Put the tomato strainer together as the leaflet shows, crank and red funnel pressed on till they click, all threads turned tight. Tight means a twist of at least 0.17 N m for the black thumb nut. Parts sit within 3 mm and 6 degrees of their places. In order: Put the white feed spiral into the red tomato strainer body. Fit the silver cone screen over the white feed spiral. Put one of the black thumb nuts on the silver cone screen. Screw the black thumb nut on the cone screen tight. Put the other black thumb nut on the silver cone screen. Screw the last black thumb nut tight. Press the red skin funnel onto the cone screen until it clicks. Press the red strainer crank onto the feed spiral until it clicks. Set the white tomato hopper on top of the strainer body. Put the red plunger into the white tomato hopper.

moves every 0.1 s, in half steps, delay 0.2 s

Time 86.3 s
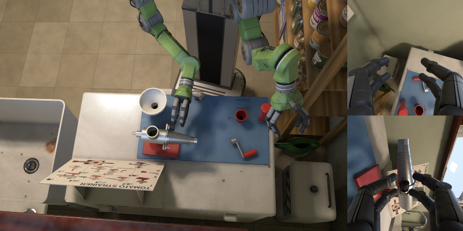C569 R471822362478509403499400491030t518477647i518523647m482515644r482477646e440818485 L567773336514577437402500479062t519539646i518461646m482461646r482539646e549787420

R497506484m500502501
R496508480
R496506477r500503501
R498502476
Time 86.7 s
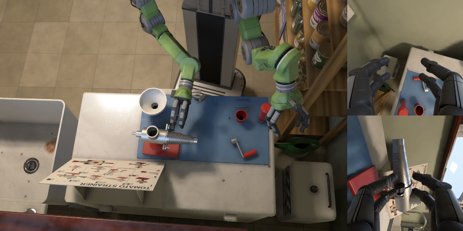C569 R471820360478510403499400490030t518477647i518523647m482522646r482475646e442818484 L567773337514577437402500479062t519539646i518461646m482461646r482539646e549787420

R498496476r500506500
R499494480r500508499
R498502488r500510499
R501518502r500510498
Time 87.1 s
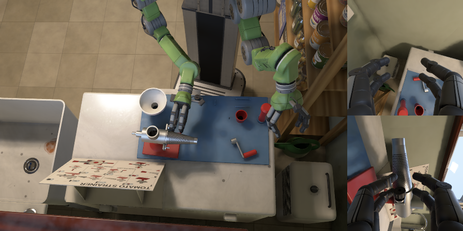C569 R470821355478510403498400491030t518477647i518523647m482523647r482471648e444819481 L567773336514577437402500479062t519539646i518461646m482461646r482539646e549787420

R502532509r500510498
R499538508
R499528508r500500499
R500514513r500496501
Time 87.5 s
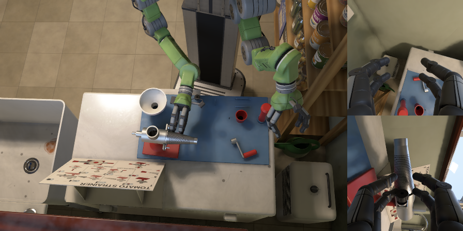C569 R470824354478509403499400491030t518477647i518523647m482523647r482480646e444819481 L567773336514577437402500479062t519539646i518461646m482461646r482539646e549787420

R501506520r500495501
R502504524m500495498
R502508524m500493498r500498500
R502512521m500491497
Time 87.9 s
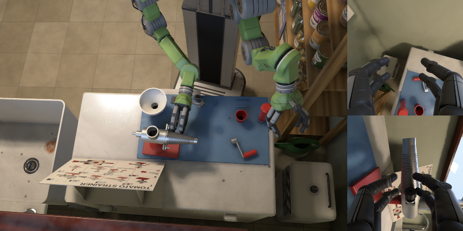C569 R470827356478509403499400491030t518477647i518523647m482528648r482479647e443819482 L567773336514577437402500479062t519539646i518461646m482461646r482539646e549787420

R503516519m500489497
R502520514m500487497
R500514513m500487497
R500498513m500485496
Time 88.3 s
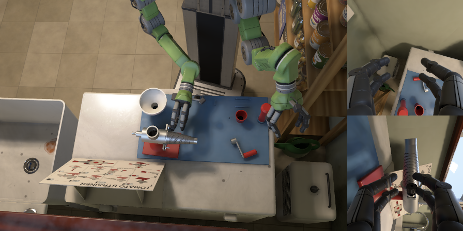C569 R471828360478509403499400491030t518477647i518523647m482530648r482477647e441819484 L567773337514577437402500479062t519539646i518461646m482461646r482539646e549787420

R501478510m500484496
R500458503
R499454496m500502501
R498466486m500507502
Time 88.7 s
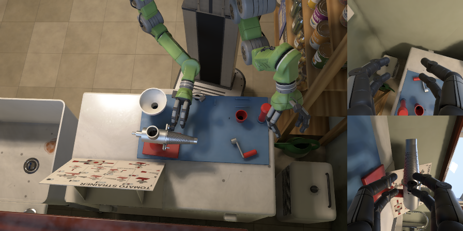C569 R471827363478509403499400491030t518477647i518523647m482518645r482477647e440818485 L567773336514577437402500479062t519539646i518461646m482461646r482539646e549787420

R499484483m500507502
R497502484
R497508484m500502501
R496508480
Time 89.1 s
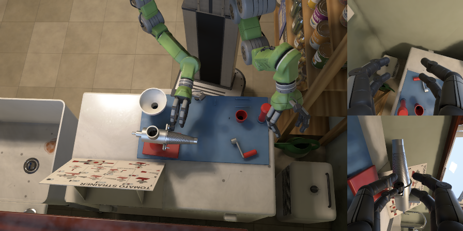C569 R471820361478510403499400491030t518477647i518523647m482521646r482476646e441818484 L567773337514577437402500479062t519539646i518461646m482461646r482539646e549787420

R496504477
R497500474r500504501
R496498477
R499494480r500509499
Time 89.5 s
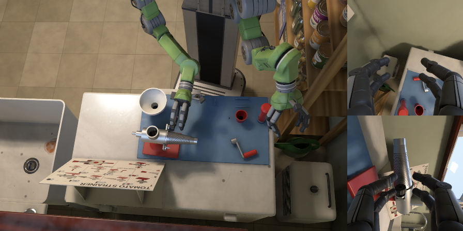C569 R471821358478510403499400490030t518477647i518523647m482523647r482472647e443818483 L567773337514577437402500479062t519539646i518461646m482461646r482539646e549787420

R498502488r500510498
R500518500r500510498
R502524509r500510498
R501516507
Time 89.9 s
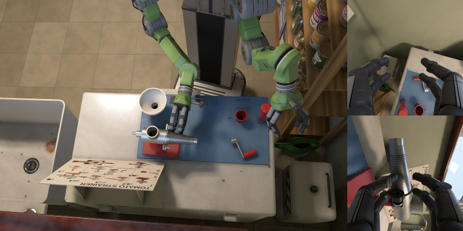C569 R470821353478509403498400491030t518477647i518523647m482523647r482473648e445819480 L567773336514577437402500479062t519539646i518461646m482461646r482539646e549787420

Rr500501500
Rr500499500
Rr500497500
R500510503r500496500
